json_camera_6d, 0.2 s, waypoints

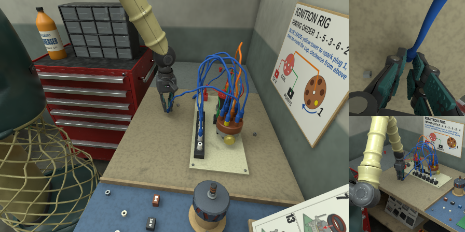R -33 -47 837, 2 79 61, -98 14 -16, 13. Base. Camera 520, -1 -79 -61
{"arm": {"position": [-0.033, -0.047, 0.837], "rotation": [0.213, 0.593, -0.776, -0.977, 0.144, -0.158], "gripper": 0.013}, "base": [0.000, 0.000, 0.000]}

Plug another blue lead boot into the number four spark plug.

{"arm": {"position": [-0.031, -0.071, 0.812], "rotation": [0.298, 0.545, -0.784, -0.954, 0.194, -0.228], "gripper": 0.000}, "base": [0.000, 0.000, 0.000]}
